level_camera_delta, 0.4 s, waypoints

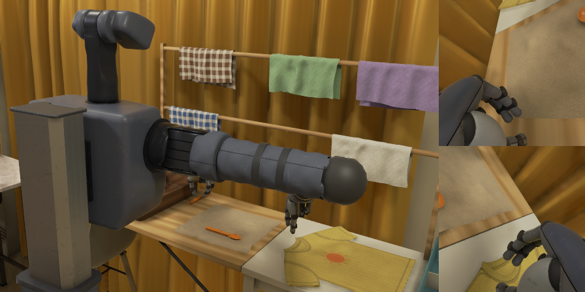R 237 577 1165, 0 100 0, 3 0 100, 30, tips 15 24 124, 24 69 125, 6 69 125, -10 40 66, -21 39 60. L -51 612 1479, 0 100 4, -100 0 9, 22, tips 15 -28 125, 23 -65 126, 6 -65 125, -10 -41 66, -21 -39 59. Base. Camera 680, 1 28 96, 100 -4 0

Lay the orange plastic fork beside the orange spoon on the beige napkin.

R500500500500500500501t500500500i500500500m500501500r500500499l500500500 L486524561504549499499t500500500i500500500m500500500r500500500l500500500 B500500500
